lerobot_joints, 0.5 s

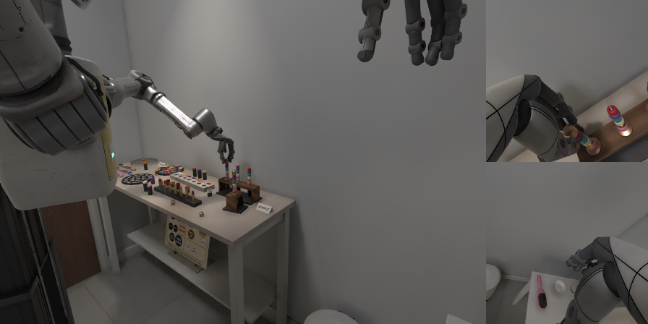R joints 26 125 -5 120 111 -59 34, 499 -453 1338, 0 0 -100, 100 0 0, 104, tips 9 -10 133, 25 112 135, 7 113 135, -11 113 131. L joints 68 87 -98 123 34 -57 104, 587 427 971, 0 -1 -100, -90 -43 1, 18, tips 15 -32 134, 26 -66 136, 6 -67 135, -11 -45 64. Torso joints 784. Base. Camera 169 -697 1298, 39 88 -27, 91 -42 -2
{"right_j1.pos": 25.5, "right_j2.pos": 125.2, "right_j3.pos": -5.5, "right_j4.pos": 120.1, "right_j5.pos": 110.5, "right_j6.pos": -59.1, "right_j7.pos": 33.9, "right_grip.pos": 100, "right_thumb_x.pos": 8.8, "right_thumb_y.pos": -10.0, "right_thumb_z.pos": 133.1, "right_index_x.pos": 24.9, "right_index_y.pos": 112.3, "right_index_z.pos": 134.9, "right_middle_x.pos": 6.5, "right_middle_y.pos": 112.7, "right_middle_z.pos": 135.3, "right_ring_x.pos": -11.4, "right_ring_y.pos": 113.1, "right_ring_z.pos": 131.3, "left_j1.pos": 67.9, "left_j2.pos": 86.8, "left_j3.pos": -97.9, "left_j4.pos": 122.8, "left_j5.pos": 33.7, "left_j6.pos": -56.6, "left_j7.pos": 103.8, "left_grip.pos": 18, "left_thumb_x.pos": 15.5, "left_thumb_y.pos": -32.1, "left_thumb_z.pos": 134.5, "left_index_x.pos": 26.0, "left_index_y.pos": -66.1, "left_index_z.pos": 135.7, "left_middle_x.pos": 6.3, "left_middle_y.pos": -67.2, "left_middle_z.pos": 135.1, "left_ring_x.pos": -11.2, "left_ring_y.pos": -45.0, "left_ring_z.pos": 63.6, "t1.pos": 784.4, "forward.pos": 0.0, "left.pos": 0.0, "turn_left.pos": 0.0}

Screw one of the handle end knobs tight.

{"right_j1.pos": 26.0, "right_j2.pos": 125.2, "right_j3.pos": -6.2, "right_j4.pos": 120.5, "right_j5.pos": 110.4, "right_j6.pos": -58.8, "right_j7.pos": 34.0, "right_grip.pos": 100, "right_thumb_x.pos": 8.8, "right_thumb_y.pos": -9.9, "right_thumb_z.pos": 133.1, "right_index_x.pos": 24.9, "right_index_y.pos": 112.2, "right_index_z.pos": 134.9, "right_middle_x.pos": 6.5, "right_middle_y.pos": 112.7, "right_middle_z.pos": 135.4, "right_ring_x.pos": -11.4, "right_ring_y.pos": 113.0, "right_ring_z.pos": 131.4, "left_j1.pos": 72.3, "left_j2.pos": 71.8, "left_j3.pos": -91.9, "left_j4.pos": 115.2, "left_j5.pos": 62.5, "left_j6.pos": -95.8, "left_j7.pos": 149.5, "left_grip.pos": 20, "left_thumb_x.pos": 16.1, "left_thumb_y.pos": -34.0, "left_thumb_z.pos": 134.5, "left_index_x.pos": 26.0, "left_index_y.pos": -68.0, "left_index_z.pos": 135.8, "left_middle_x.pos": 6.3, "left_middle_y.pos": -69.0, "left_middle_z.pos": 135.1, "left_ring_x.pos": -11.2, "left_ring_y.pos": -43.7, "left_ring_z.pos": 71.3, "t1.pos": 786.6, "forward.pos": 0.1, "left.pos": 0.1, "turn_left.pos": 0.0}
